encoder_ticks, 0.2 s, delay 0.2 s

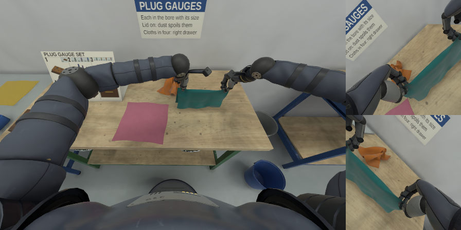R joints 98 60 -107 101 69 -49 41, 596 -282 1062, 0 0 -100, 98 18 0, 0, tips 16 42 122, 23 57 125, 5 56 124, -10 43 56, -22 42 51. L joints 86 12 -89 88 52 -76 70, 594 -54 1074, 0 0 -100, -99 17 0, 0, tips 16 -43 122, 23 -56 125, 4 -55 124, -10 -43 56, -22 -42 51. Torso joints 791. Base. Head 0 54. Camera 123 0 1493, 58 0 -81, 0 -100 0
3167,2728,831,3202,2828,1492,2516,0,16,42,122,23,57,125,5,56,124,-10,43,56,-22,42,51,3025,2184,1040,3044,2635,1184,2845,0,16,-43,122,23,-56,125,4,-55,124,-10,-43,56,-22,-42,51,791,0,0,2048,2049,2667

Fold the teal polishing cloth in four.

3167,2728,831,3202,2828,1492,2515,0,19,65,111,21,44,120,5,45,118,-10,43,56,-21,42,51,3025,2185,1040,3045,2635,1184,2844,0,18,-64,112,21,-43,120,5,-43,118,-10,-44,55,-21,-42,51,791,0,0,2048,2049,2667
